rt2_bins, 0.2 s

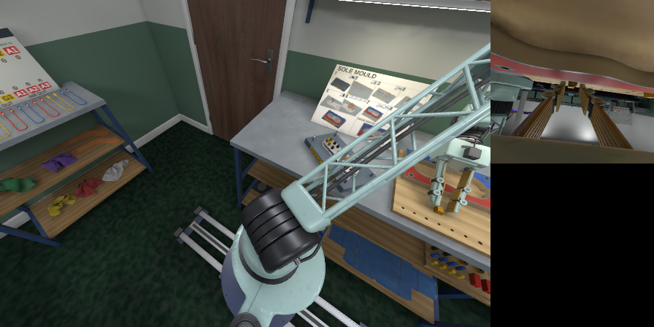R -425 -476 46, -5 90 -43, -100 -6 0, 38. Base. Camera 23 147 595, 36 -52 -77, -83 -56 0

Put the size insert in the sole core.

0 128 130 126 128 128 128 200 128 128 128
